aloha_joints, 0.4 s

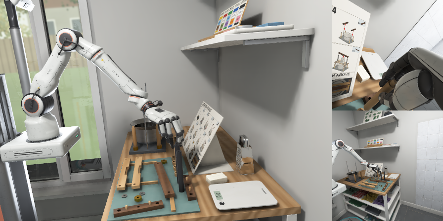R joints 5 30 111 -111 40 120, 716 -183 163, 21 -23 -95, 64 -70 31, 10, tips 21 50 176, 34 81 178, 8 81 177, -14 61 80, -31 60 72. Torso joints 586. Base. Camera 656 -1246 554, 3 98 -21, 100 -5 -8
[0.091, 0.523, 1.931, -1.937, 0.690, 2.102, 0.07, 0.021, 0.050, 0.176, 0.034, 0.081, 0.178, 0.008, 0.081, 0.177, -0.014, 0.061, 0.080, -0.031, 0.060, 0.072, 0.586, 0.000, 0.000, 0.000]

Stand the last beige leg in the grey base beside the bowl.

[0.007, 0.400, 2.082, -1.892, 0.717, 2.061, 0.00, 0.025, 0.084, 0.162, 0.030, 0.064, 0.171, 0.007, 0.066, 0.170, -0.015, 0.061, 0.079, -0.031, 0.059, 0.072, 0.586, 0.000, 0.000, 0.000]
